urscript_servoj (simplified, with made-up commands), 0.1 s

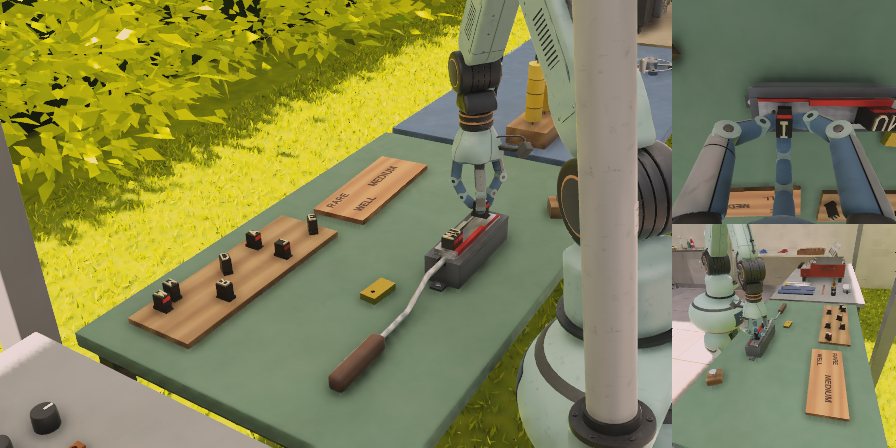R joints 42 26 115 4 37 -105, 295 -296 88, -8 0 -100, 50 87 -4, 16, tips 0 -16 146, 15 8 146, -12 7 145. Torso joints 283. Base. Camera -230 879 745, 52 -71 -48, -82 -56 -5
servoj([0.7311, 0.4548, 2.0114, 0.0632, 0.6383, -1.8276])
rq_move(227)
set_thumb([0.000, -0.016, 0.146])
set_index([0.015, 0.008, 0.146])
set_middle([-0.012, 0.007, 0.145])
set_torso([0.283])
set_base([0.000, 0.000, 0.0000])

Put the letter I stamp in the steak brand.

servoj([0.7271, 0.4499, 2.0245, 0.0519, 0.6194, -1.8140])
rq_move(254)
set_thumb([0.000, -0.003, 0.140])
set_index([0.002, -0.004, 0.138])
set_middle([-0.003, 0.000, 0.140])
set_base([0.000, 0.000, -0.0001])
